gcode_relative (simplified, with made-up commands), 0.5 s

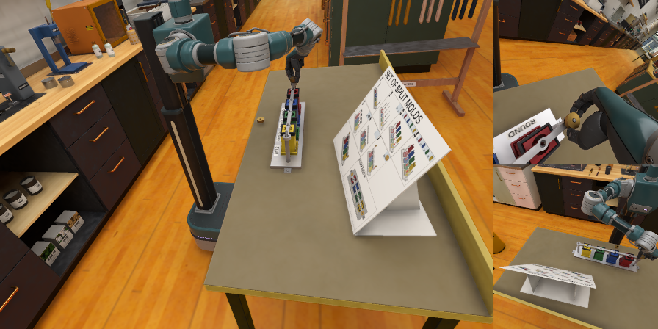R 447 75 988, 0 -1 -100, -54 84 -1, 24, tips 13 27 124, 23 67 124, 6 66 124, -9 41 57, -21 41 52. Base. Camera 592 -1074 1481, -27 73 -62, 96 23 -14

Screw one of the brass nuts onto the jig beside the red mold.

G91 G1 X0.0 Y-0.6 Z-0.8 A0.0 B0.0 C-41.0 S9.3
M100 (ring) -0.9 0.7 -0.7
